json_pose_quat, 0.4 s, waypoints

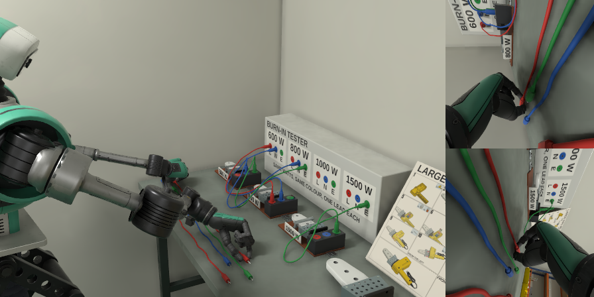R 549 -261 812, -12 -75 -65, 98 -20 5, 3, tips 13 34 125, 15 61 126, 6 43 75, -10 40 66, -21 39 60. L 664 312 811, 19 74 -65, -98 19 -7, 6, tips 12 -31 124, 15 -62 126, 7 -44 74, -10 -40 66, -21 -39 60. Base. Camera -184 -1204 1559, 54 77 -34, 81 -58 -2
{"right": {"position": [0.549, -0.261, 0.812], "rotation": [0.280, 0.710, 0.566, -0.311], "gripper": 0.003, "thumb": [0.013, 0.034, 0.125], "index": [0.015, 0.061, 0.126], "middle": [0.006, 0.043, 0.075], "ring": [-0.010, 0.040, 0.066], "little": [-0.021, 0.039, 0.060]}, "left": {"position": [0.664, 0.312, 0.811], "rotation": [0.342, -0.588, 0.692, 0.242], "gripper": 0.006, "thumb": [0.012, -0.031, 0.124], "index": [0.015, -0.062, 0.126], "middle": [0.007, -0.044, 0.074], "ring": [-0.010, -0.040, 0.066], "little": [-0.021, -0.039, 0.060]}, "base": [0.000, 0.000, 0.000]}

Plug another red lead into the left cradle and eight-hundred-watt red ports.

{"right": {"position": [0.548, -0.262, 0.807], "rotation": [0.281, 0.708, 0.566, -0.314], "gripper": 0.000, "thumb": [0.017, 0.051, 0.119], "index": [0.018, 0.044, 0.120], "middle": [0.006, 0.043, 0.072], "ring": [-0.010, 0.040, 0.064], "little": [-0.021, 0.039, 0.058]}, "left": {"position": [0.664, 0.312, 0.807], "rotation": [0.338, -0.584, 0.696, 0.244], "gripper": 0.000, "thumb": [0.015, -0.036, 0.124], "index": [0.016, -0.053, 0.125]}, "base": [0.001, 0.000, 0.000]}
